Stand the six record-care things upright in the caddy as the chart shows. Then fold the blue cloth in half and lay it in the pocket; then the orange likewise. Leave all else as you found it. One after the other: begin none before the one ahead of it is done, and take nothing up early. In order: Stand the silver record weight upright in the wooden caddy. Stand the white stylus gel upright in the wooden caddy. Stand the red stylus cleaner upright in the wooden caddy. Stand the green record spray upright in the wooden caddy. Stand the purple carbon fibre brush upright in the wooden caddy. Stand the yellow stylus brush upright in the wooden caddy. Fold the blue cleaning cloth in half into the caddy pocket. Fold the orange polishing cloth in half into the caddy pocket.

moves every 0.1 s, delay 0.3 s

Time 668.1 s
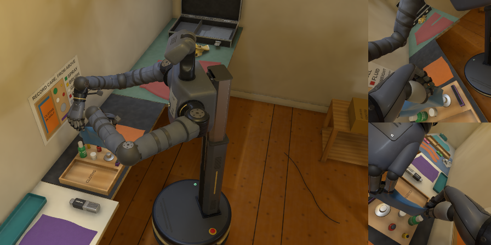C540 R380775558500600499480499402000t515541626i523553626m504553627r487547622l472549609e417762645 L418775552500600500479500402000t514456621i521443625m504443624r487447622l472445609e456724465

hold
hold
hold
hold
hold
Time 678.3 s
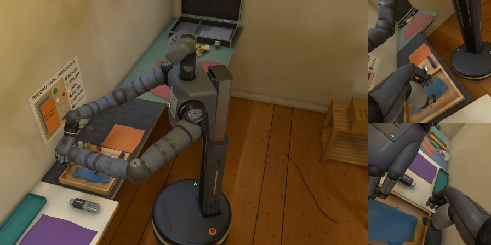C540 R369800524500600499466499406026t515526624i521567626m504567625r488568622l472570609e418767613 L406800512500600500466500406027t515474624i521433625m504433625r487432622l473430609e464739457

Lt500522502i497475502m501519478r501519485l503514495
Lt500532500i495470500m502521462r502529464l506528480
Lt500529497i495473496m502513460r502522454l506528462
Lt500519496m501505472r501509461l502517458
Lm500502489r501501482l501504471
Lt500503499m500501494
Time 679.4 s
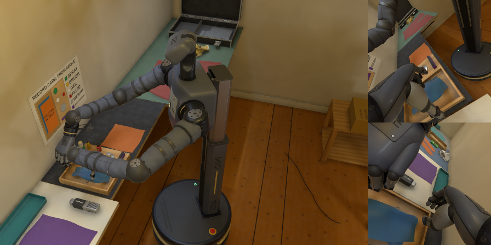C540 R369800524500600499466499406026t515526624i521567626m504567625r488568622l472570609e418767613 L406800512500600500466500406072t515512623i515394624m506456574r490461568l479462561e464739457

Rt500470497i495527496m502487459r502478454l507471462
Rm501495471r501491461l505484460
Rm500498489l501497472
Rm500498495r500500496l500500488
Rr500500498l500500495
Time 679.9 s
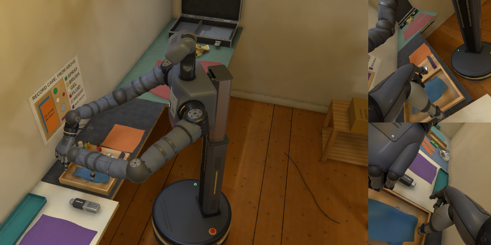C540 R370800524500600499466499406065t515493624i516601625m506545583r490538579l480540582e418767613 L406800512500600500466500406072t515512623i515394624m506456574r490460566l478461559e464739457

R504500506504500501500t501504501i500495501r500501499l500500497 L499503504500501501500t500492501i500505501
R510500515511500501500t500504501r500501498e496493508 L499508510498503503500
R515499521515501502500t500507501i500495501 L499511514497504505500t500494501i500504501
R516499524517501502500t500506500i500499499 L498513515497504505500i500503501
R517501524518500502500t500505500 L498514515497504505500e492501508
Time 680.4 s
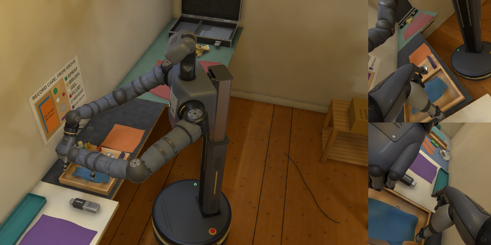C540 R371800526499600504466503406067t515490624i515601625m506543575r490540567l479539561e417766614 L406801513499600500465499406067t515508624i515397624m506456574r490460566l478461559e463740458

R515501523519500502500 L498514514496505505500
R516501523519501502500i500504498 L498514512497504505500
R516501524518501501500i500504498 L500515510498503503500
R514505523517500501500t500501500i500507498 L500515506499502502500
R511512522515500501500t500506501i500503499m500500499r500500499l500500499 L499516504499501502500
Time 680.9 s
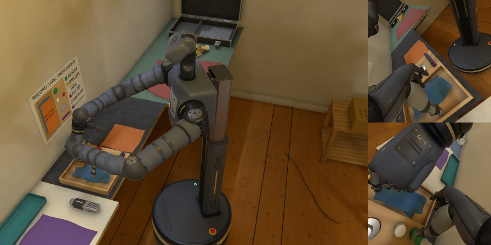C540 R379800540495593536464532412056t515497624i515593627m506543575r490540566l479539560e415762617 L404809520490599493458490410061t515505624i515401626m506456574r490460566l478461559e459741462

R506520517512500501500t500500501i500506498r500501500 L500516503
R499525511t500499500i500503498 L500514502
R496526506502500500500 L500513501
R496525503l501500500 L501513500
R498522501t500499500 L500512500
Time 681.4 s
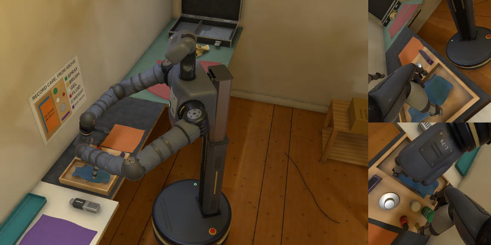C540 R384806552493581559463552423054t515499625i515594627m506543574r490540566l478539559e416763618 L404817523486599492456487411061t515505624i515401626m506456574r490460566l478461559e458745465

R499520500r500499500 L500511500e499502502
R500517500t500503501i499506499 L500510500
R500511500t501510501i500499500m500500498r500500498l500500499 L500508500
R500506500t501517501i500491501m500500497r500500497l500500497 L501506500500501500500
Rt500517500i500486502m500500497r500500497
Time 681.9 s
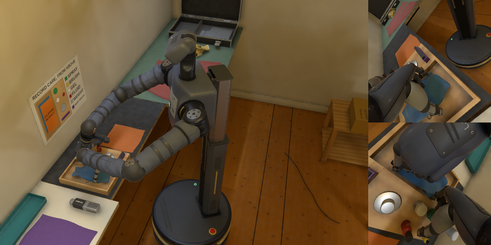C540 R383819553493580559462553424056t515497625i515593627m506543574r490540566l479539559e418768618 L404824523486599492456487411061t515505624i515401626m506456574r490460566l478461559e458748466

Rt500514499i500488501m500500497r500500497
Rt499485499i500508498m500500503r500500502l500500502
Ri500510496r500500502l500500502
Rt500481499i501511496 Li501501500
Rt500493499i500509497r500500501l500500501
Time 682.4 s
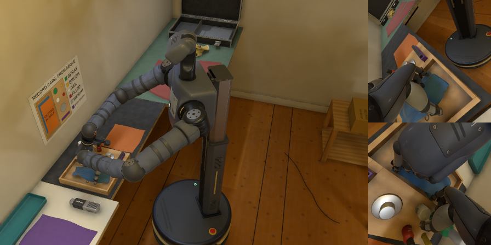C540 R383821552493580559462553424034t515517625i515588628m506543570r490540563l479539556e418769618 L404826523486599492456487411061t515505624i515401625m506456574r490460566l478461559e458749466

Ri500507498r500500501l500500501 Li501500499
Ri500506499
R499502500i501505499 L500502500
R499503500
Ri501504500 L499502500
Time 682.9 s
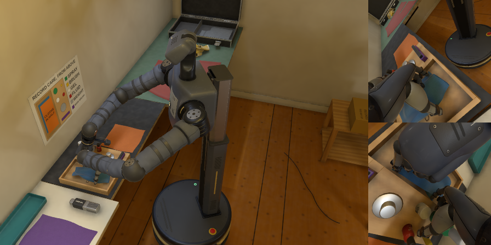C540 R383821553493580559462553424058t515497624i515597624m506543574r490540566l478539559e418769618 L404826523486599492456487411061t515505624i515402625m506456574r490460566l478461559e458749466

R499503500 L499502499i500500501
R497503501 L500502498
R495503502 L502502498
R493503502 L502502497
R491503503 L502502497
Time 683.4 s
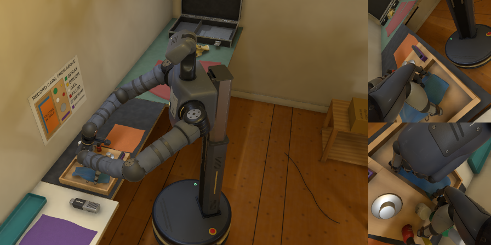C540 R382821553493581558462552423058t515497624i515596625m506543574r490540566l478539559e418769618 L404826523486599492456487411061t515505624i515401625m506456574r490460566l478461559e458749466

R491504503 L503502497i502501500
R491504503 L503502496
R492503503i499506499 L502502496i502502501
R492503502 L501502497
R494504502 L501502497
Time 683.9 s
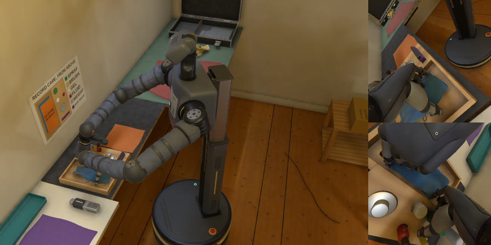C540 R379821553493581558463552423058t515497624i516596625m506543574r490540566l478539559e418768618 L406826522486599492456487411062t515505624i515401625m506456574r490460566l478461559e459749464

R496504502
hold
Li501503500
hold
Ri499506498
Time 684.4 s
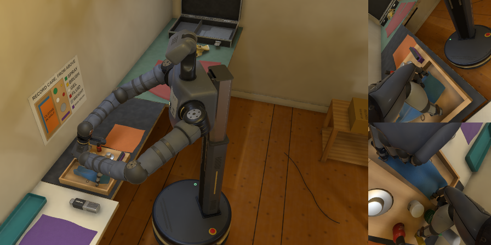C540 R377821554493581558463552423058t515497624i515596626m506543574r490540566l478539559e418767617 L406826521486599493456487411061t515505624i515401626m506456574r490460566l478461559e460749464

hold
hold
hold
R498500501 L500500500
R498496501 L500498500i501502501
R500487499i500503500e496491500 L499493499
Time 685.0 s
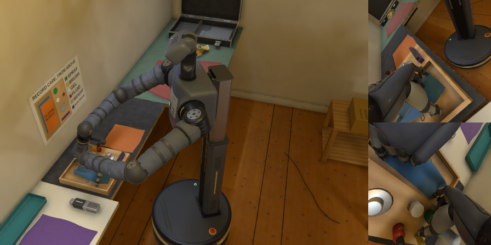C540 R377821554493581558463552423058t515497624i515597625m506543574r490540566l478539559e418767617 L406826521486599493456487411061t515505624i515402625m506456574r490460566l478461559e460749464

R504477497i500498501 L499487500
R506470495i500495501 L500481500i499499500
R505468492499500500500 L501478500
R501469487493499499500 L500476500
R497472482486499498500 L500475500500499499500i500499500e502486495
